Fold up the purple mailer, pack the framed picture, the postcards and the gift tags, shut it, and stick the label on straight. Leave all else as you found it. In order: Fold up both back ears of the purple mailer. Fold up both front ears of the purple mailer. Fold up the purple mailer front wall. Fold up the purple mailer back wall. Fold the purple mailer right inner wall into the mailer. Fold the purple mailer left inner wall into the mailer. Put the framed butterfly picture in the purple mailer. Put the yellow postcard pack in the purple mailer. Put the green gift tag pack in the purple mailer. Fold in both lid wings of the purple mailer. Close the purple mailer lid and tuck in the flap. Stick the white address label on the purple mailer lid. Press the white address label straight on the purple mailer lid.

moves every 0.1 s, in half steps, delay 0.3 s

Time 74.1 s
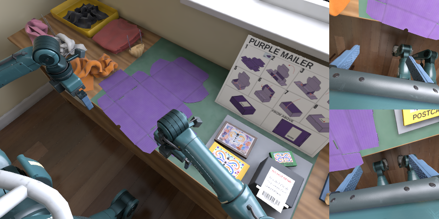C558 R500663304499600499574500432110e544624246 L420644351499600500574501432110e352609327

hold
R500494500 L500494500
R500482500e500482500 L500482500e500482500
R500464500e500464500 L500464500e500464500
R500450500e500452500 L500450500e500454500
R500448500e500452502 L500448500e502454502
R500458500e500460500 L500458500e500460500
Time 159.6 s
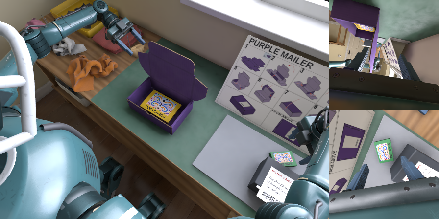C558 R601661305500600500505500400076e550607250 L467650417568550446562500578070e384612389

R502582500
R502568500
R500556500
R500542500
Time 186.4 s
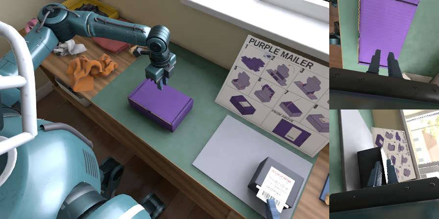C558 R571666270501500600500400500004e535604193 L492652368500600500562500578018e419589382

R502496500
R502486500
R504474504
R507466505
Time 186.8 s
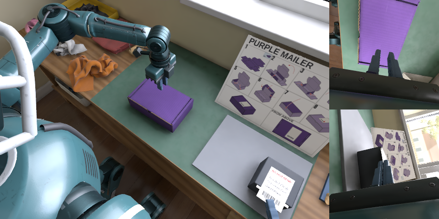C558 R571666270501500600500400500000e535604193 L492652368500600500562500578018e419589382

R507460507
R507456507
R505456508
R502460504
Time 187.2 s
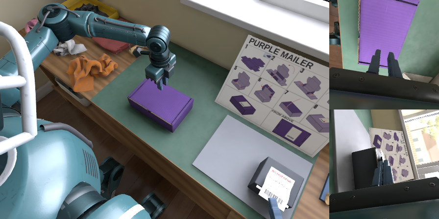C558 R572661271500500600500400500000e535599192 L492652368500600500562500578018e419589382

R502470500
R500486498
hold
hold
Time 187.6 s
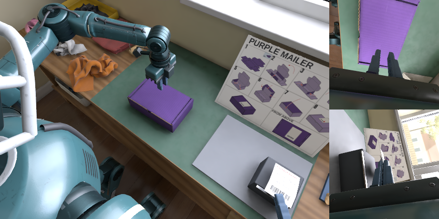C558 R573652272500500600500400500000e534592191 L492652368500600500562500578018e419589382

R496500504
R476500523
R454498543
R434496561
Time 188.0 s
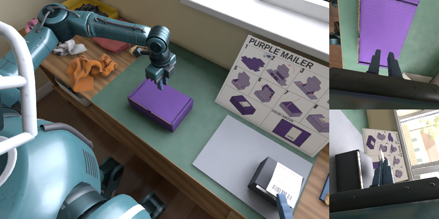C558 R573651272500500600500400500000e534592191 L492652368500600500562500578018e419589382

R427496570
R421500575
R419502575500498500500
R419506575
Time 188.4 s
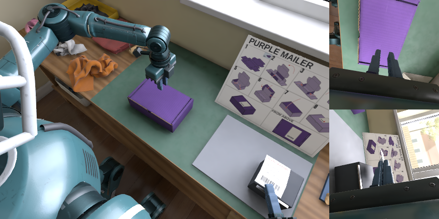C558 R563650282501500600500400500000e534591191 L492652368500600500562500578018e419589382

R421508575
R421510573500498500500
R421510573
R419512575
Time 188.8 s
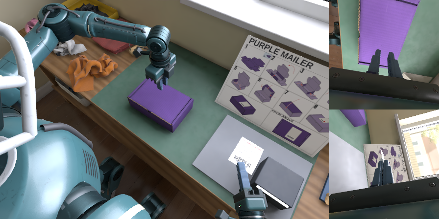C558 R548651296500500600500400500000e535596192 L492652368500600500562500578018e419589382

R419510575e506580534
R419510573500498500500e504580540
R421510573
R419512573500498498500
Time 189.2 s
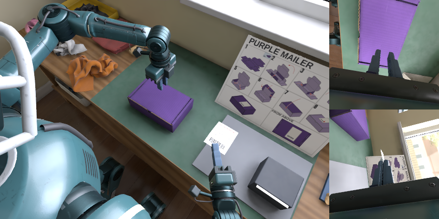C558 R532653312500500600500400500000e537610196 L492652368500600500562500578018e419589382

R419510573
R419508573
R419510575500498500500
R421510575e492554595
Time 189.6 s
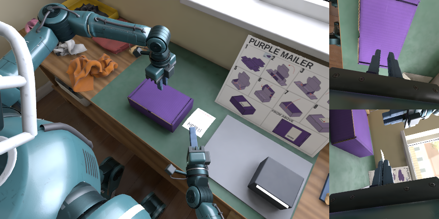C558 R516655327499499600500400499000e536629205 L492652368500600500562500578018e419589382

R423510572e501532606
R432508563e505516602
R441510554e502508594
R454508543e502502578
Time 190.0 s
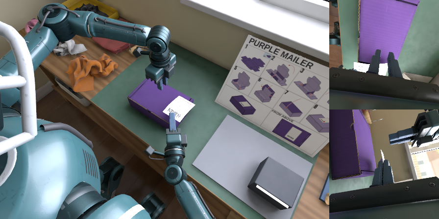C558 R499658343498499600501400499000e532645222 L492652368500600500562500578018e419589382

R465504534500498498500e500498560 L500500500
R480502518e500496534
hold
hold
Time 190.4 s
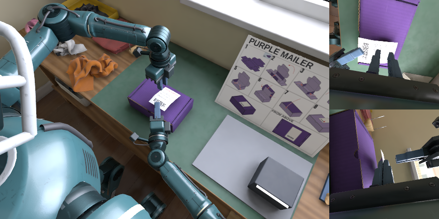C558 R485659356498499600500400500000e533648245 L492652368500600500562500578018e419589382

hold
R508508499498502500500 L513516505500498500500
R514516499e504496500 L525532509
R512520499500502500500e504494504 L524546514e525520489
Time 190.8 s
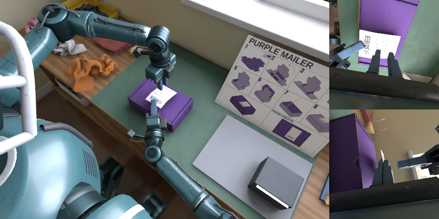C558 R484660358498500600500400500000e533647247 L492652368500600500562500578018e419589382

R506518501e503494508 L513552513e517522492
R500516502e499500506 L505552508e510524497
R500516502e496504502 L502550502
R500516500 L500542500
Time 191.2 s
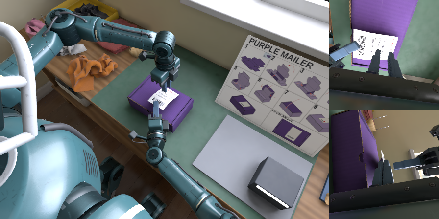C558 R486663358499500600500400500000e534646247 L496661370500600500561500579018e423593380

R500514500 L500534502
R500510500 L500526502
L500518500
L500518500
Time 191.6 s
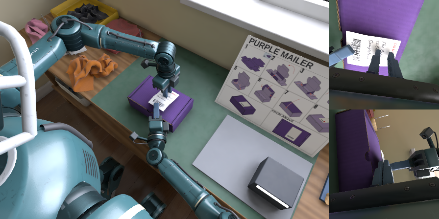C558 R486666358499500600500400500000e533647247 L496670370500600500561500579018e424598380

R500500500500500500513 L500520500
R500496498
R502494498
R500498498
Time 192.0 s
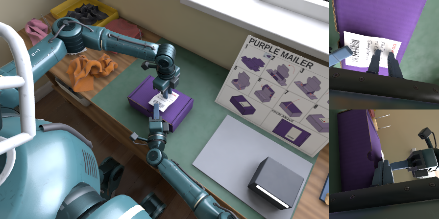C558 R486666358499500600500400500003e533647247 L497671370500600499561500579018e424598380

R500496496
R501496490
R502494480 L500510500
R503494470 L498496498
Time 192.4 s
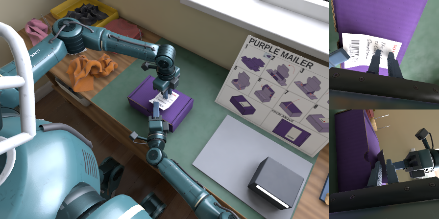C558 R486665358499500600500400500013e533647247 L497672370500600500561500579018e424599380

R502490460 L495482492
R501478452 L484470478
R501466450500500500517 L472468463
R502456458 L465486453
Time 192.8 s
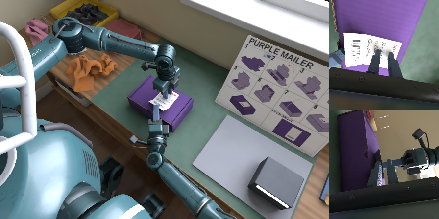C558 R486663352499500600500400500013e535645242 L496670370500600500561500579018e424598380

R503446468500500500534 L465504451
R500442482e511482489 L474520466500500502500e494498503
R501446494e519468510 L488530485
R500466500e518470518 L498528496
